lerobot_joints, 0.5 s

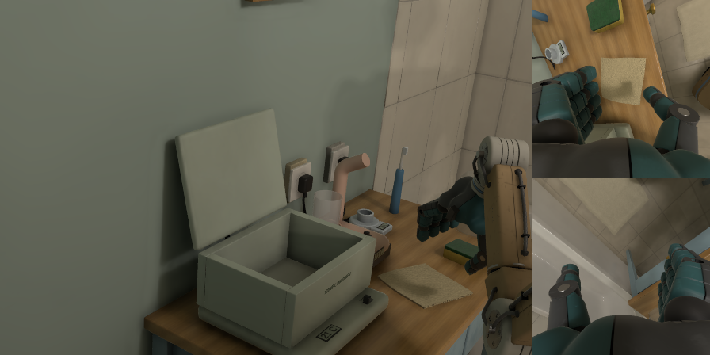R joints 57 16 62 18 -116 -80, 662 -242 891, -1 0 -100, 0 100 0, 156, tips 0 -96 181, 43 93 184, 14 93 184, -14 93 184, -43 93 184. L joints 35 2 102 1 -106 34, 635 169 892, 45 -2 -89, -82 -40 -41, 84, tips 0 56 181, 43 -53 184, 14 -53 184, -14 -53 184, -43 -53 184. Torso joints 464. Camera -551 811 1500, 92 -18 -36, -16 -98 7
{"right_j1.pos": 56.7, "right_j2.pos": 16.2, "right_j3.pos": 62.3, "right_j4.pos": 18.4, "right_j5.pos": -116.0, "right_j6.pos": -80.4, "right_grip.pos": 100, "right_thumb_x.pos": 0.0, "right_thumb_y.pos": -95.8, "right_thumb_z.pos": 180.6, "right_index_x.pos": 42.7, "right_index_y.pos": 92.9, "right_index_z.pos": 183.7, "right_middle_x.pos": 14.2, "right_middle_y.pos": 92.9, "right_middle_z.pos": 183.7, "right_ring_x.pos": -14.2, "right_ring_y.pos": 92.9, "right_ring_z.pos": 183.7, "right_little_x.pos": -42.7, "right_little_y.pos": 92.9, "right_little_z.pos": 183.7, "left_j1.pos": 35.4, "left_j2.pos": 2.2, "left_j3.pos": 101.6, "left_j4.pos": 1.5, "left_j5.pos": -106.3, "left_j6.pos": 33.7, "left_grip.pos": 53, "left_thumb_x.pos": 0.0, "left_thumb_y.pos": 56.1, "left_thumb_z.pos": 180.6, "left_index_x.pos": 42.7, "left_index_y.pos": -53.2, "left_index_z.pos": 183.6, "left_middle_x.pos": 14.2, "left_middle_y.pos": -53.2, "left_middle_z.pos": 183.6, "left_ring_x.pos": -14.2, "left_ring_y.pos": -53.2, "left_ring_z.pos": 183.6, "left_little_x.pos": -42.7, "left_little_y.pos": -53.2, "left_little_z.pos": 183.6, "t1.pos": 463.6}

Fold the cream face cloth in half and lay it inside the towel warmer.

{"right_j1.pos": 56.7, "right_j2.pos": 16.2, "right_j3.pos": 62.3, "right_j4.pos": 18.4, "right_j5.pos": -116.0, "right_j6.pos": -80.4, "right_grip.pos": 100, "right_thumb_x.pos": 0.0, "right_thumb_y.pos": -95.8, "right_thumb_z.pos": 180.6, "right_index_x.pos": 42.7, "right_index_y.pos": 92.8, "right_index_z.pos": 183.7, "right_middle_x.pos": 14.2, "right_middle_y.pos": 92.8, "right_middle_z.pos": 183.7, "right_ring_x.pos": -14.2, "right_ring_y.pos": 92.8, "right_ring_z.pos": 183.7, "right_little_x.pos": -42.7, "right_little_y.pos": 92.8, "right_little_z.pos": 183.7, "left_j1.pos": 44.4, "left_j2.pos": 7.0, "left_j3.pos": 81.1, "left_j4.pos": 8.4, "left_j5.pos": -106.9, "left_j6.pos": 34.4, "left_grip.pos": 54, "left_thumb_x.pos": 0.0, "left_thumb_y.pos": 56.4, "left_thumb_z.pos": 180.5, "left_index_x.pos": 42.7, "left_index_y.pos": -53.6, "left_index_z.pos": 183.6, "left_middle_x.pos": 14.2, "left_middle_y.pos": -53.6, "left_middle_z.pos": 183.6, "left_ring_x.pos": -14.2, "left_ring_y.pos": -53.6, "left_ring_z.pos": 183.6, "left_little_x.pos": -42.7, "left_little_y.pos": -53.6, "left_little_z.pos": 183.6, "t1.pos": 463.6}
